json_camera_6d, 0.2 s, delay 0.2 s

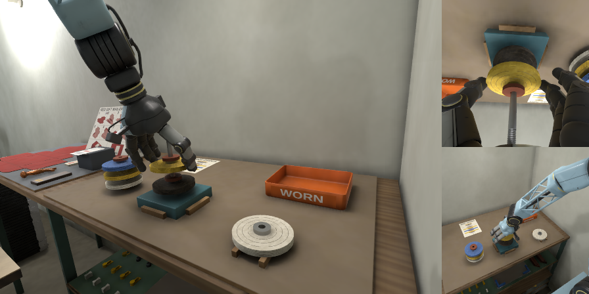R -132 35 586, 30 79 54, -83 -6 55, 106, tips 0 -69 176, 30 82 178, 0 60 181, -30 81 178. Base. Camera 278, -7 -97 -22
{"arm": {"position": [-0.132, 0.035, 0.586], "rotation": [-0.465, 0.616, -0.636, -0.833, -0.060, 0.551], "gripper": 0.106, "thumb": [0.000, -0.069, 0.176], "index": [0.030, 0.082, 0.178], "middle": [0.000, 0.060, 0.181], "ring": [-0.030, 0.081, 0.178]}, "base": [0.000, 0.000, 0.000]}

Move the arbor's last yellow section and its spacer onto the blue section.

{"arm": {"position": [-0.132, 0.010, 0.582], "rotation": [-0.519, 0.434, -0.736, -0.832, -0.061, 0.551], "gripper": 0.091, "thumb": [0.000, -0.065, 0.176], "index": [0.030, 0.082, 0.178], "middle": [0.000, 0.048, 0.181], "ring": [-0.030, 0.081, 0.178]}, "base": [0.000, 0.000, 0.000]}
